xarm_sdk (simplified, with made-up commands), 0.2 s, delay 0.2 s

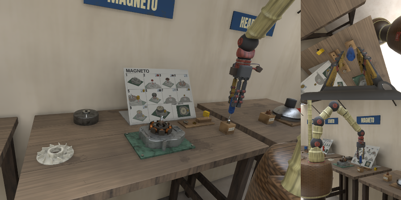R 527 25 170, 0 0 -100, -100 3 0, 43. Base. Camera -292 526 405, 95 -10 -30, -8 -99 10
arm.set_servo_cartesian([526.7, 25.2, 170.2, -179.9, -0.3, -91.5])
arm.set_gripper_position(274)
base.move(0.0, 0.0, 0.0)

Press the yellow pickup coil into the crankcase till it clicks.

arm.set_servo_cartesian([529.4, 26.1, 235.6, -176.7, -0.1, -90.2])
base.move(0.1, -0.2, 0.0)
